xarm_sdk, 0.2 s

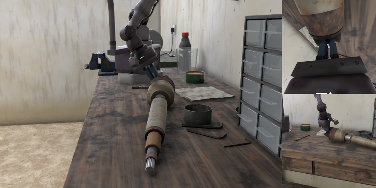R 231 -357 977, 44 24 -86, -82 -27 -50, 9. Camera 626 -1290 1169, -42 87 -25, 90 43 -2
arm.set_servo_cartesian([231.2, -356.9, 976.8, -150.2, 4.6, -69.0])
arm.set_gripper_position(85)

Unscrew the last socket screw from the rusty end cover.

arm.set_servo_cartesian([228.5, -357.7, 976.5, -132.6, 4.8, -69.0])
arm.set_gripper_position(220)
